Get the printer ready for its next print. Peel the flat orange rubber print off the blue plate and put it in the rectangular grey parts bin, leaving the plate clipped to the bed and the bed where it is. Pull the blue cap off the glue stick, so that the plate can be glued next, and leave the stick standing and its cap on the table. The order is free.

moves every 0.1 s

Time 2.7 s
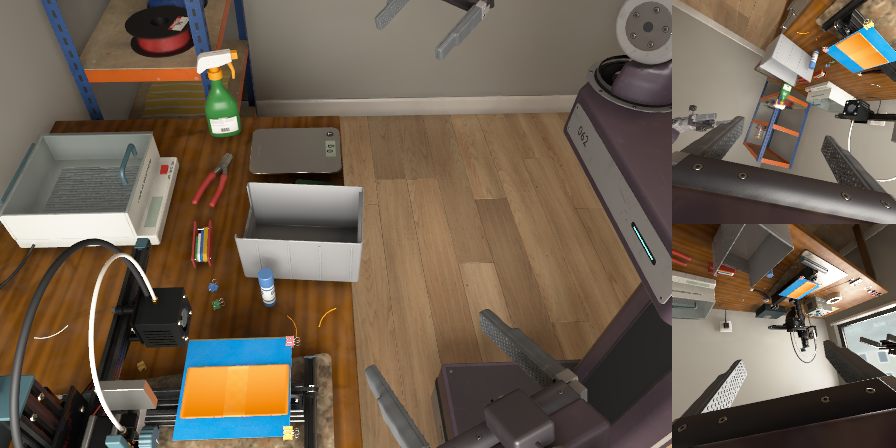C549 R521602440435538434573504431110e585523455 L515606308464537586410511458110e572539284

R501499500 L501499500
R501501500 L501501500
R501505500e500506500 L501505500e500506500
R501510500e500512500 L501510500e500511500
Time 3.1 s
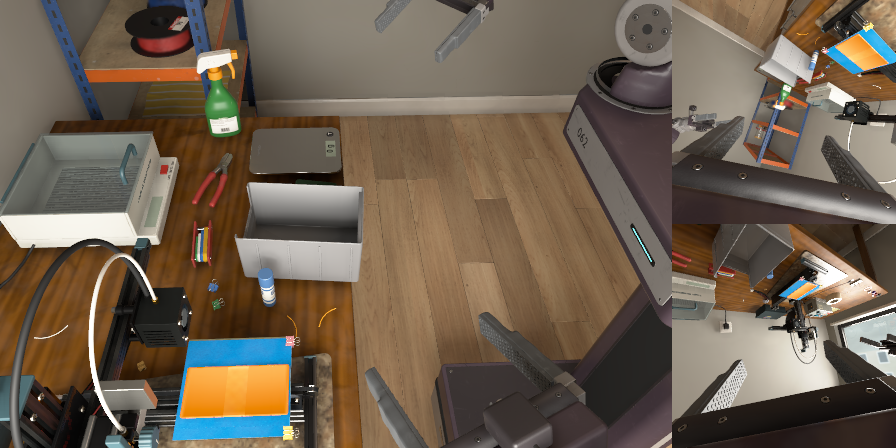C549 R521603440435538434573504431110e585524455 L515608308464537586410511458110e572540284

R501515500e501517499 L501515500e500516500
R501520500e500520501 L501520500e500520500
R501525500e498523503 L501525500e499523499
R501524500e498523503 L501524500e499523499
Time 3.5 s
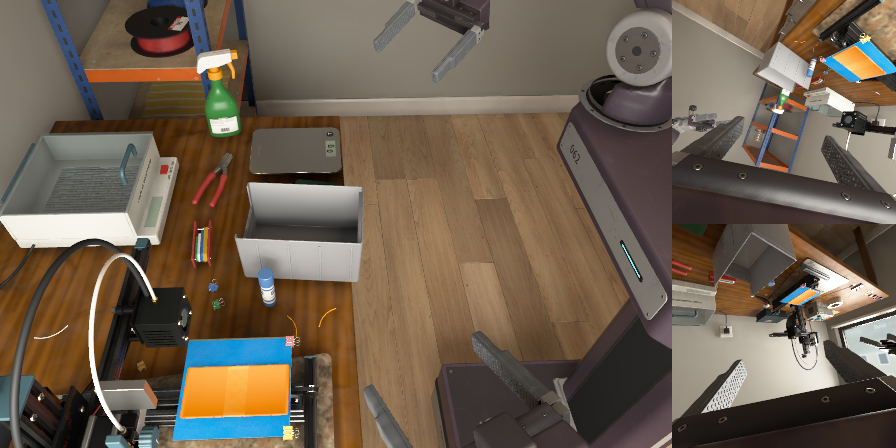C549 R521613440435538434573504431110e585533456 L515618308464537586410511458110e572549284

R501521500e500521501 L501521500e500521500
R501520500e500520500 L501519500e500520500
R501520500e500520500 L501519500e500520500
R501519500e500520500 L501519501e500520501
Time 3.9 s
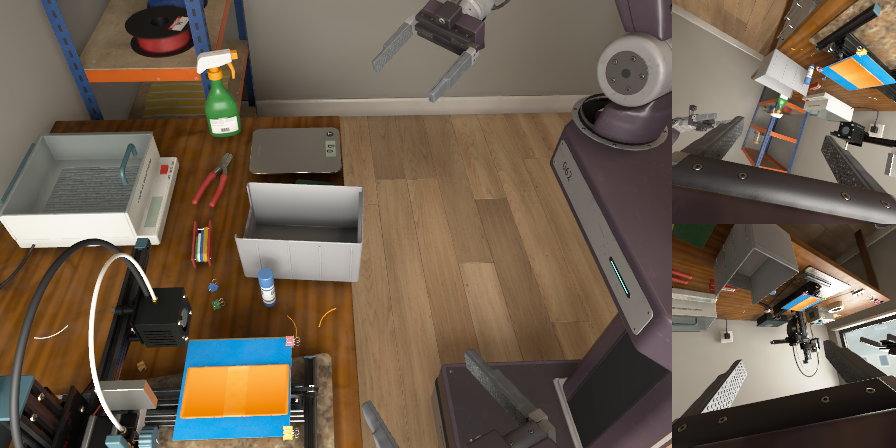C549 R521622440435538434573504431110e584542456 L515627308464537586410511458110e572558284

R501519501e500520500 L501520501e500520500
R501519501e500520500 L501519500e500520500
R501520500e500520500 L501519500e500520500
R501518500e500520499 L501518500e500520500
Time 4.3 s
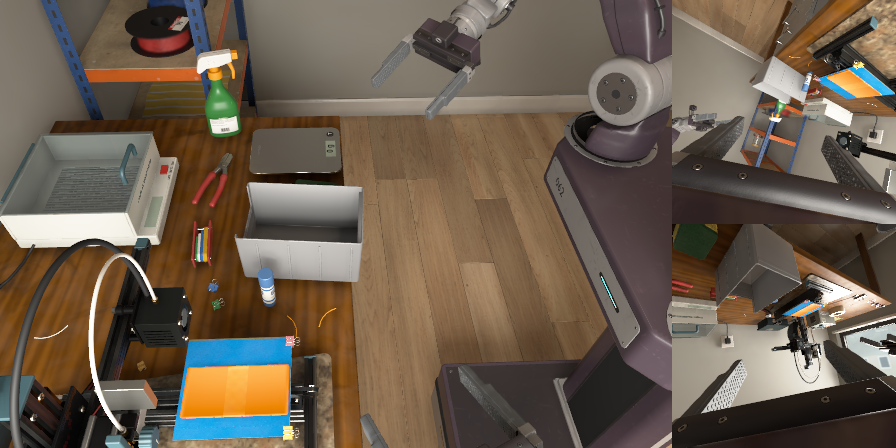C549 R521631440435538434573504431110e584550456 L515636308464537586410511458110e572566284

R501519500e500520499 L501519500e500520500
R501519500e500520500 L500520500e500520500
R501519500e500520500 L500519500e500520500
R501519500e500520499 L501518500e500519500
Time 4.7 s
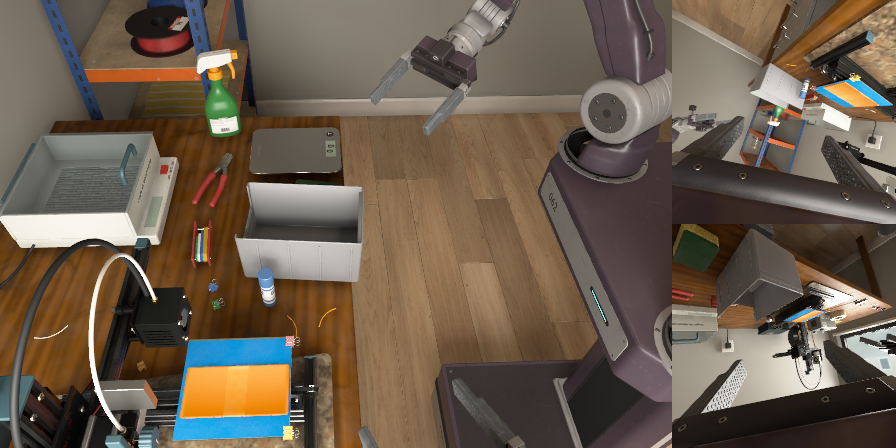C549 R521638440435538434573504431110e584559456 L515643308464537586410511458110e572575284

R501519500e500520499 L501519500e501520500
R501520500e500521500 L501520500e500521500
R501520500e500521500 L501520500e500521500
R501518500e501520499 L501518500e501519501
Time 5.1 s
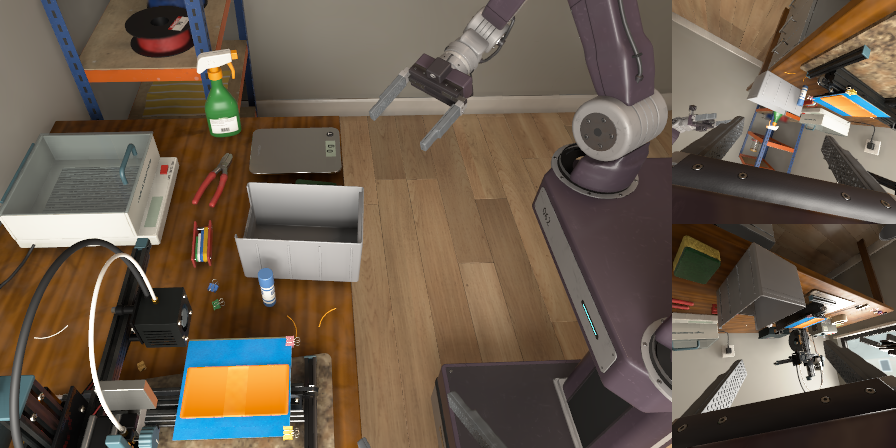C549 R521648440435538434573504431110e585568456 L515653308464537586410511458110e572584284

R501514500e502518496 L501514500e502517502
R501509500e502512497 L501509500e501512502
hold
hold
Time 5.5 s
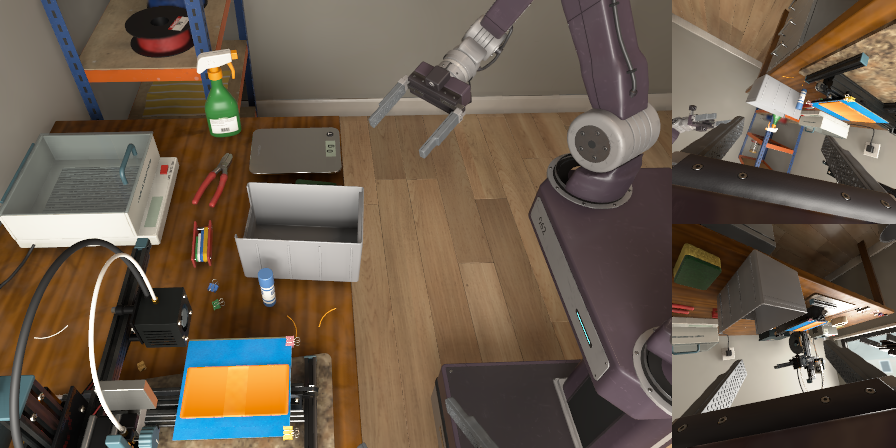C549 R521651440435538434573504431110e585573455 L515656308464537586410511458110e572589284

hold
hold
hold
R499501495502497500484 L497501501498501503460
R498503489504492499500 L493502501495503507460
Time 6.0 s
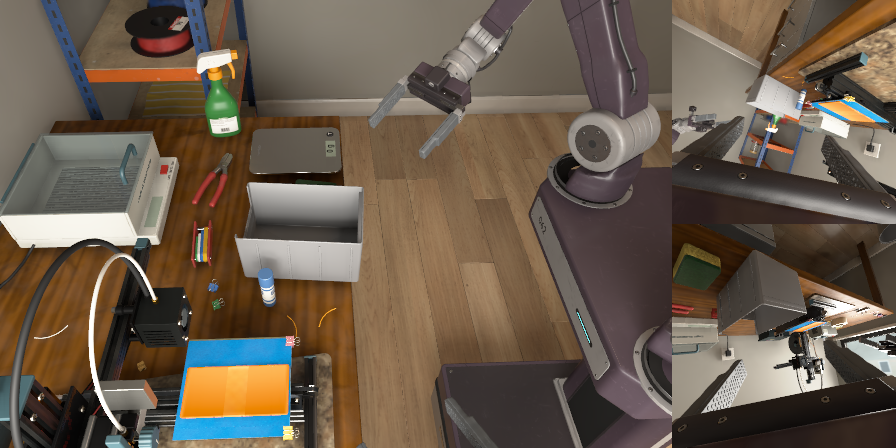C549 R521652439437539433574505433110e585573454 L515657308464537586410509458110e572589284

R495505480508485498500 L486504502491507513460
R493507472512479498500 L480506502488509519460
R491508465516475498500 L475508502485511523460
R491509461518473499500 L472508502483513525460
